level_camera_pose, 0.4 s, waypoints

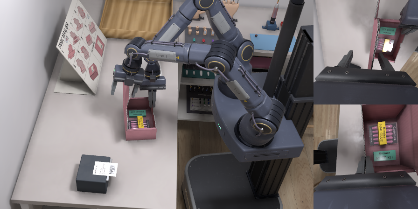R 53 1337 1340, 5 91 -42, -99 0 -11, 2. L -69 1196 1257, -22 98 -3, 97 22 11, 72. Base. Camera 1393, 4 71 71, 100 -5 0
R513834585505591458401500489002 L483799564478598497597522511072 B500500500

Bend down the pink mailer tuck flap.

R513835585505591458401500489000 L479806564494600499599506511072
